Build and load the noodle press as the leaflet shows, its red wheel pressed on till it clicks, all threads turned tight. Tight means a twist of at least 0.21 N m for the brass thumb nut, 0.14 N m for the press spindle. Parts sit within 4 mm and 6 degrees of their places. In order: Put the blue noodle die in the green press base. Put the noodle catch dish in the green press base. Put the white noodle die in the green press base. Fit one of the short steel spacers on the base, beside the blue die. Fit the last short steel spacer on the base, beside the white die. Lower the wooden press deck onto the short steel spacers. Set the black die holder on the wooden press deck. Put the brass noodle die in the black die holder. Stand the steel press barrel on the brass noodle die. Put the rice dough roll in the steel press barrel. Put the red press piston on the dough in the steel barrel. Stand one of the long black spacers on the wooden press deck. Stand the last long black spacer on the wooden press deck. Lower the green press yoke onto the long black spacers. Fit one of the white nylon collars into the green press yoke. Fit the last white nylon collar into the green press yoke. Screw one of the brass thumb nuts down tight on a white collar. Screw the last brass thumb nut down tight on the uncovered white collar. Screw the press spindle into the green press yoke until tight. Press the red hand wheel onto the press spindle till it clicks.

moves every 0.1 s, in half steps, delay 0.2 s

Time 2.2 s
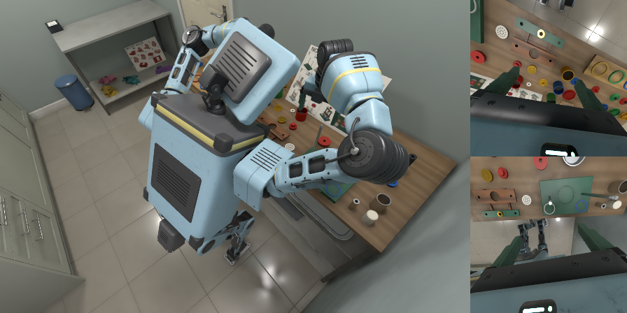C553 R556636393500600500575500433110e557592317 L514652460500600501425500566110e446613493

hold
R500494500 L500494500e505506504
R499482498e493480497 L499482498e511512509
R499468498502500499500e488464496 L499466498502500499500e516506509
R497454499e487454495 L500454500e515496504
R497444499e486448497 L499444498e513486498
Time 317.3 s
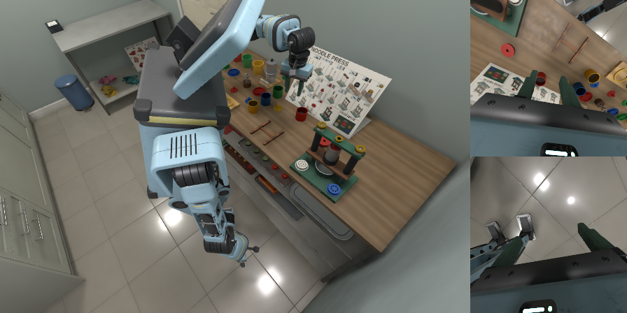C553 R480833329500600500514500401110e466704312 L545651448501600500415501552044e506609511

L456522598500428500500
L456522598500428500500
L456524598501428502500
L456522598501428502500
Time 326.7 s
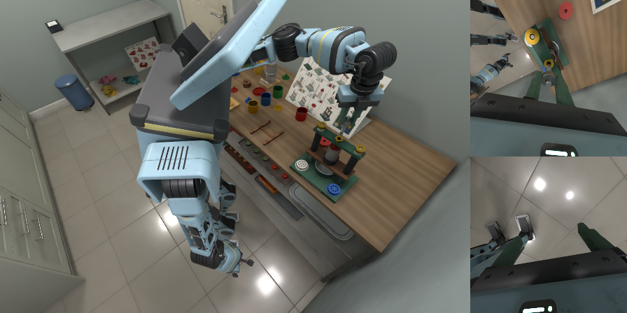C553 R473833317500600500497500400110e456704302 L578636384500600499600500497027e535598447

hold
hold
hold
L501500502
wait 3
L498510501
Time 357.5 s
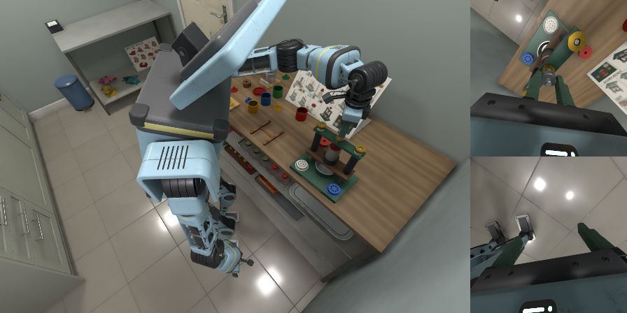C553 R473833317500600500497500400110e456704302 L579648384501600500544500590028e538611448

L501500502500502500540
L501500502500502500540
L500500500500500500540
L500500500500500500533
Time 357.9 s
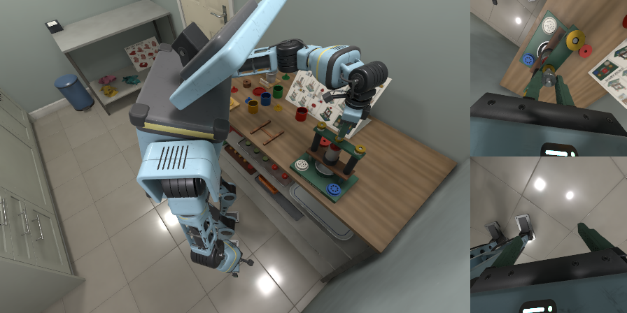C553 R473833317500600500497500400110e456704302 L579648384501600500546500589027e538611448

hold
hold
L500496500
L500472500500498500500
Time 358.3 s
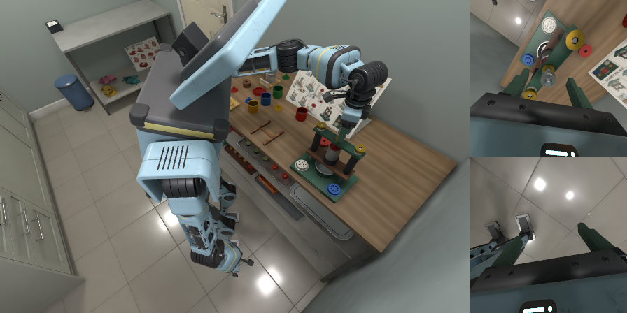C553 R473833317500600500497500400110e456704302 L579648384501600500546500589074e538611448

L500446500500492500500e490460492
L499432503500464500500e486442490
L502436510500432500500
L509472528500412500500
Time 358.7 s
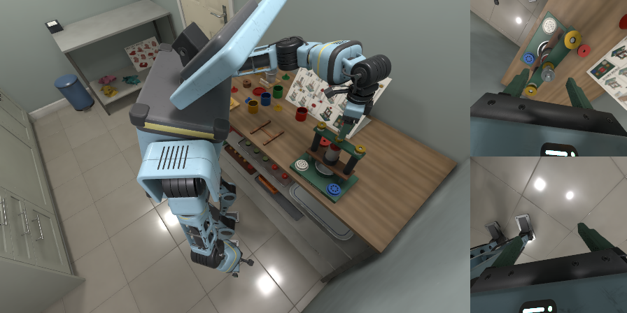C553 R473833317500600500497500400110e456704302 L579642384501600500543500590074e537607447

L515514546500404500500
L518546558500400500500
L520558564500400500500
L518564565500400500500
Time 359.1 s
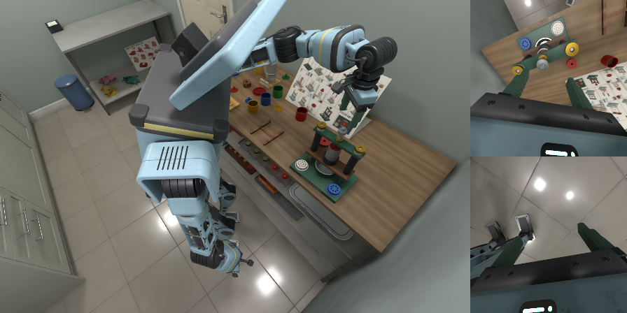C553 R473833317500600500497500400110e456704302 L580636390501600500483500599074e536601451

L516562565499400498500
L514564566500400500500
L512566567500400500500
L509568566500400500500
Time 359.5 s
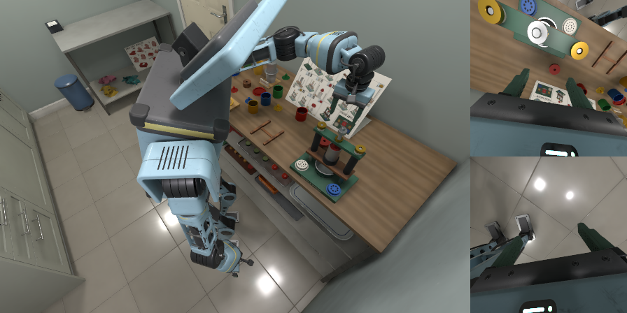C553 R473833317500600500497500400110e456704302 L585649404501600500419501559074e538608465

L507568559500402500500
L506572547500402500500e492526537
L505578538500400500500e493534529
L502582528500400500500e496544522
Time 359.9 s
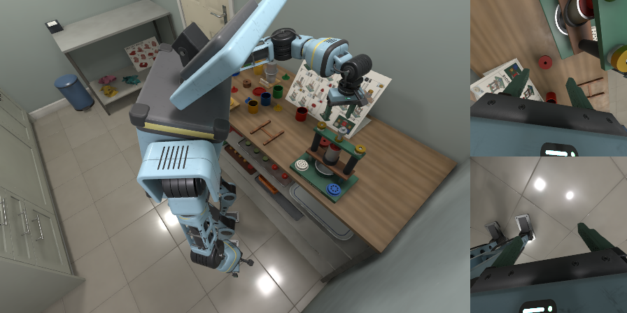C553 R473833317500600500497500400110e456704302 L587664418501600500401501487074e536615477

L502588520501400502500
L501586512500402500500
L502584506500404500500
L501574504500420500500
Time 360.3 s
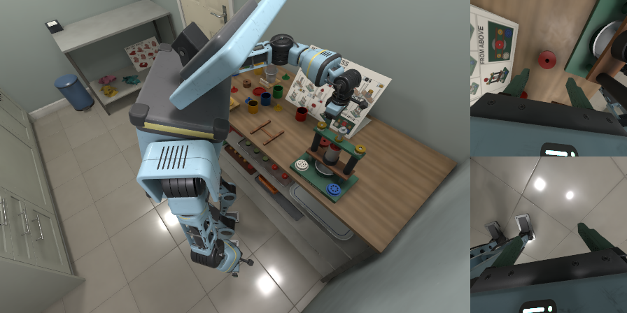C553 R473833317500600500497500400110e456704302 L588683425500600500437500422074e535624482

L500556500500440500500
L500530500502466499500
hold
hold
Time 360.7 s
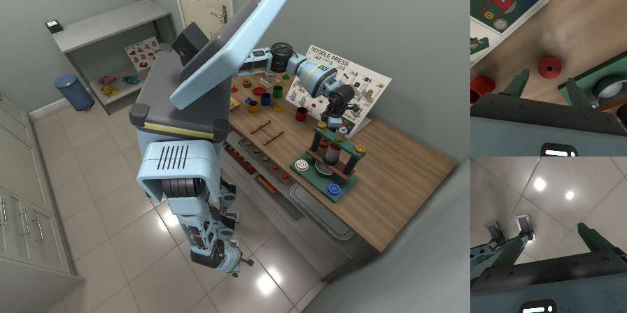C553 R473833317500600500497500400110e457704302 L588698426500600500493500400074e535632482

hold
hold
L501518497
L502536496
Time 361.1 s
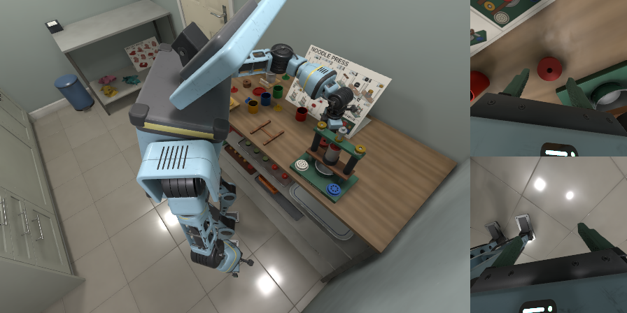C553 R473833317500600500497500400110e457704302 L588700426501600500497501400074e535632481

L501544497498500501500
L500540500
L500536500
L500530500
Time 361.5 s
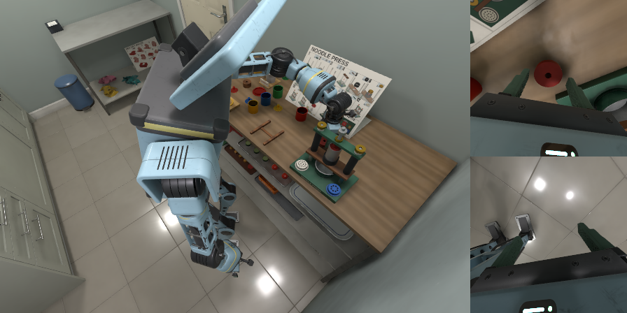C553 R473833317500600500497500400110e456704302 L588707426500600500497500400074e535636480

L500516500
L500506500
hold
hold
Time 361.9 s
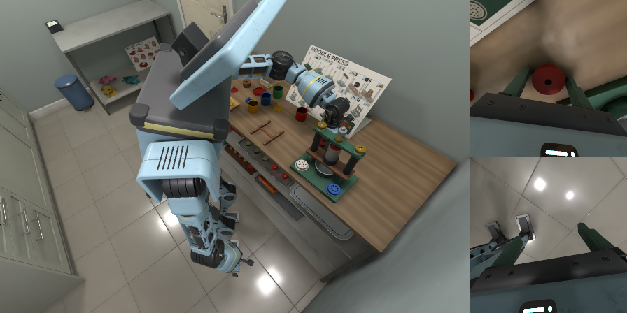C553 R473833317500600500497500400110e457704302 L588712426500600500497500400074e535639479

L500500500500500500460
L500500500500500500460
L500500500500500500460
L500500500500500500490
L500484500500500500490
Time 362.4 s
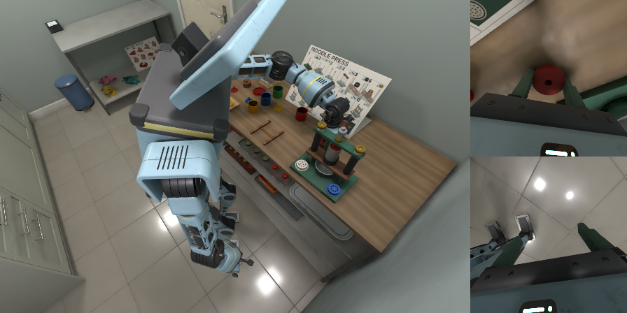C553 R473833317500600500497500400110e457704302 L588712426500600500497500400056e535639479

L500458500500500500490
L500442500
L500444500
L500462500
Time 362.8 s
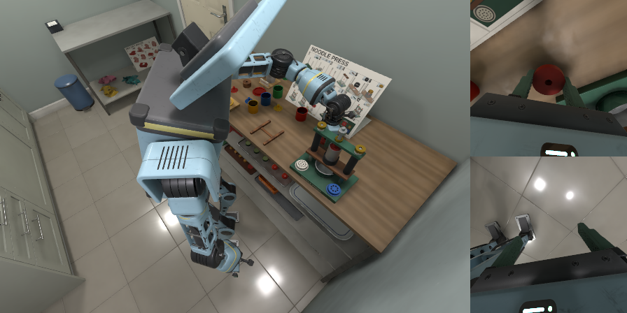C553 R473833317500600500497500400110e457704302 L588706426500600500497500400055e535637480

L500484500
hold
hold
L500468500500506500500
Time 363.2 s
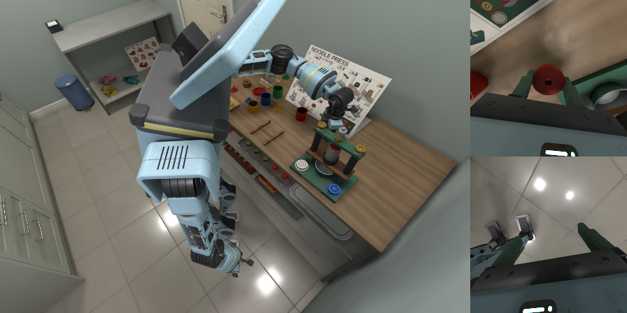C553 R473833317500600500497500400110e457704302 L588700426500600500497500400055e535633481

L500434500500512500500
L501408497500518500500
L499402496500520500500e501446502
L498396494500520500500
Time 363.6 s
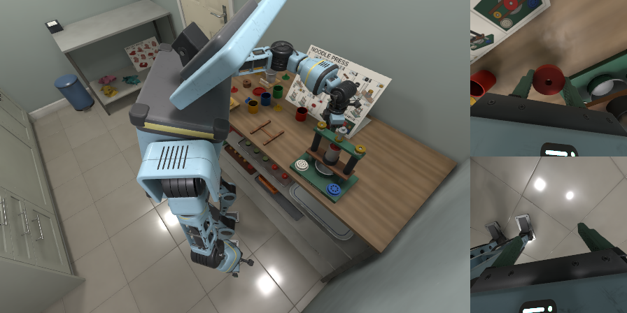C553 R473833317500600500497500400110e457704302 L588690426500600500491500400055e535630482

L496396491500520500500
L495394482500522500500
L496398476501522502500
L493402466501524502500
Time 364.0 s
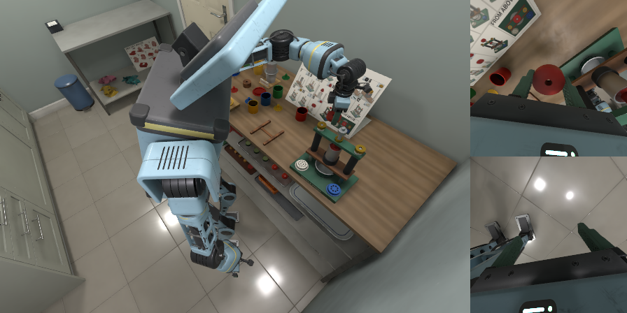C553 R473833317500600500497500400110e456704302 L587667424501600500475500403055e535618482

L491406455500524500500
L488416440500524500500
L483428427500522500500
L481446413500522500500
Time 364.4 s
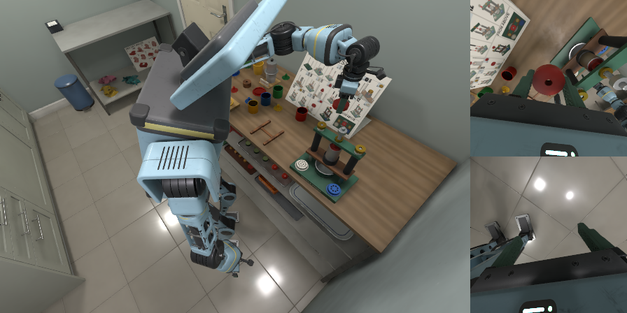C553 R473833317500600500497500400110e456704302 L585646415500600500458500409055e536608474

L478462406500522500500
L479478403500522500500
L483488412502520499500
L487510439500518500500
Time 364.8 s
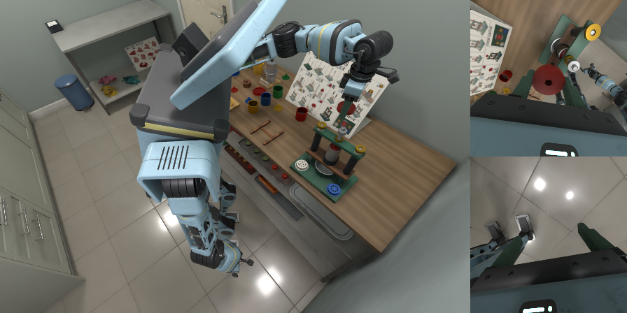C553 R473833317500600500497500400110e456704302 L581635396500600500443500418055e536601458

L493526469499514498500
L499520491
hold
L500500500
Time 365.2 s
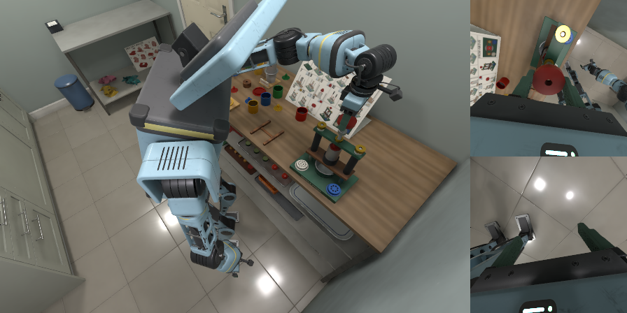C553 R473833317500600500497500400110e456704302 L578637384501600501434501425055e536601446

hold
hold
hold
L500510500
L500518500
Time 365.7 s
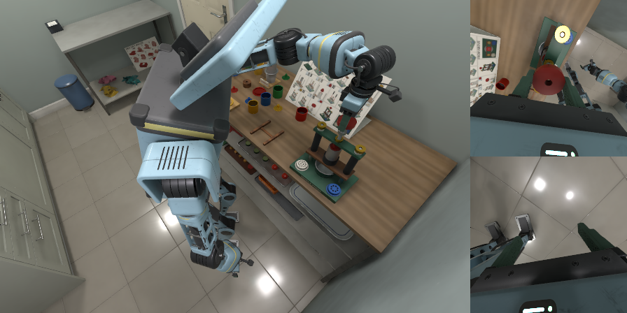C553 R473833317500600500497500400110e456704302 L578638384501600501434501425055e536601446

L501520502
L501518502
L500516500
L500514500
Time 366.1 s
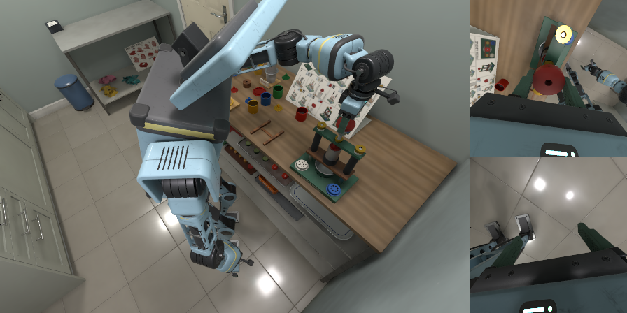C553 R473833317500600500497500400110e456704302 L578641384501600501434501425055e537603447

L500510500
hold
hold
hold
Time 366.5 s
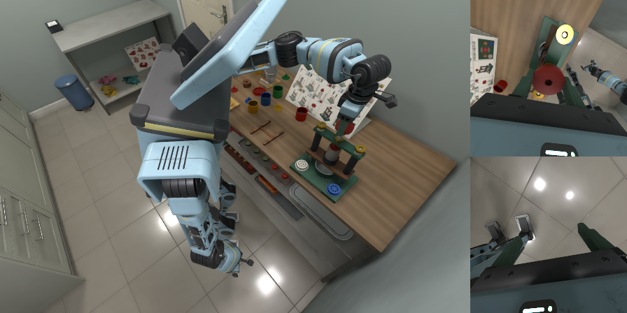C553 R473833317500600500497500400110e456704302 L578644384501600501434501425055e537605448

L500506500
L500512500
L500516500
L500522500
L501528502
L501532502
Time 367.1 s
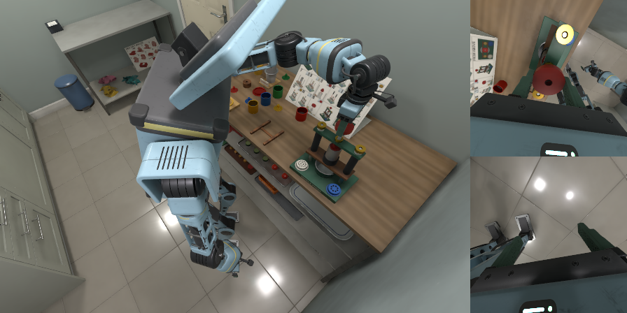C553 R473833317501600500497500400110e456704302 L578644384501600500434501425055e537605448

L501532502
hold
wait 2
L501524502
L501514502
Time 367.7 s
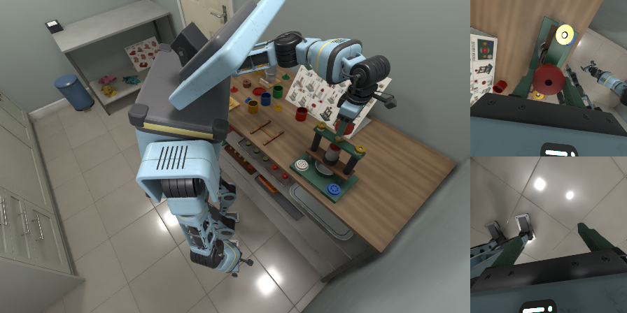C553 R472833317500600500497500400110e456704302 L578644384501600500434501425055e537605448

L501506502
L501498502
L501496502
hold
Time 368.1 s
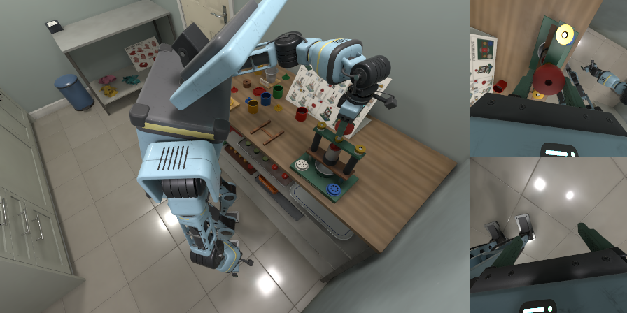C553 R472833317500600500497500400110e456704302 L578644384501600500434501425055e537605448

hold
hold
L501496502500500500515
hold
hold
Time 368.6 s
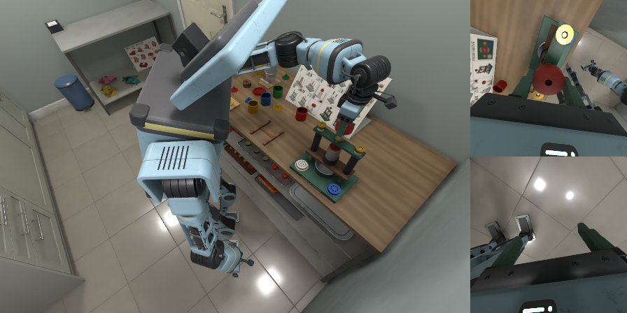C553 R473833317501600500497500400110e456704302 L578644384501600500434501425055e537605448

hold
L497498499
L492476503
L486452507498500497500
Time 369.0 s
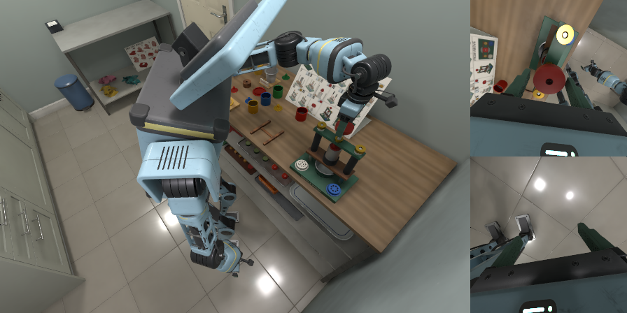C553 R473833317500600500497500400110e456704302 L579643384501600500434501425070e537604448

L468450520492500488500
L447462532490500482500
L434468541488500479500e485474601
L425468542486500476500e478480605
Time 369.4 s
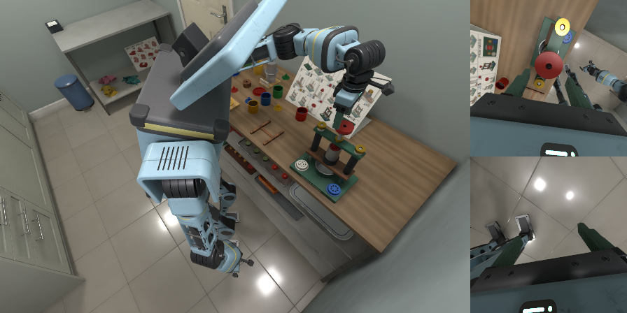C553 R473833316500600500497500400110e456704302 L573634387507600497434502425070e536600453

L425474542485500474500e475488598
L426486541485500474500e470492594
L442500533486500476500e475502576
L468520517487502482500e485514549
